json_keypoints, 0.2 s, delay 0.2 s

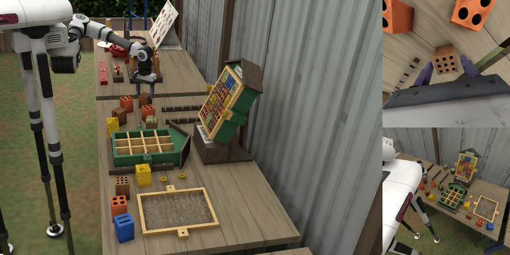R 647 42 833, 0 0 -100, -55 84 0, 67. Base. Camera -198 -1605 1730, 49 71 -51, 84 -54 6
{"arm": {"points": [647.1, 42.9, 952.7, 671.1, 6.3, 832.9, 623.6, 78.6, 832.5]}, "base": [0.0, 0.0, 0.000]}

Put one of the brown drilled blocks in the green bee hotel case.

{"arm": {"points": [647.0, 43.0, 956.8, 664.3, 16.8, 836.9, 630.5, 68.2, 836.6]}}
